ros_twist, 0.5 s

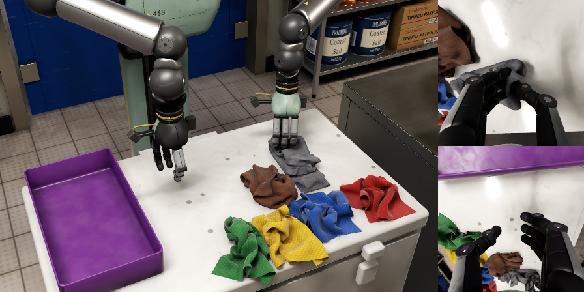R 588 -201 971, -1 0 -100, -100 1 1, 34, tips 0 -26 145, 23 25 147, 0 25 147, -23 25 147. L 511 150 888, 17 -9 -98, -86 48 -19, 4, tips 0 9 142, 23 -8 145, 0 -13 146, -23 -8 145. Base. Camera 1524 -527 1780, -72 34 -60, 43 90 0

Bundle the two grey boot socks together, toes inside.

right_twist: {linear: {x: 0.000, y: 0.000, z: 0.000}, angular: {x: 0.00, y: 0.00, z: 0.00}}
right_gripper: {position: 0.034}
right_thumb: {thumb_x: 0.000, thumb_y: 0.000, thumb_z: 0.000}
right_index: {index_x: 0.000, index_y: 0.000, index_z: 0.000}
right_middle: {middle_x: 0.000, middle_y: 0.000, middle_z: 0.000}
right_ring: {ring_x: 0.000, ring_y: 0.000, ring_z: 0.000}
left_twist: {linear: {x: 0.030, y: -0.002, z: 0.052}, angular: {x: 0.08, y: 0.18, z: 0.18}}
left_gripper: {position: 0.000}
left_thumb: {thumb_x: 0.000, thumb_y: -0.003, thumb_z: -0.001}
left_index: {index_x: 0.000, index_y: 0.002, index_z: -0.001}
left_middle: {middle_x: 0.000, middle_y: 0.000, middle_z: 0.000}
left_ring: {ring_x: 0.000, ring_y: 0.000, ring_z: 0.000}
cmd_vel: {linear: {x: 0.000, y: 0.000}, angular: {z: 0.000}}
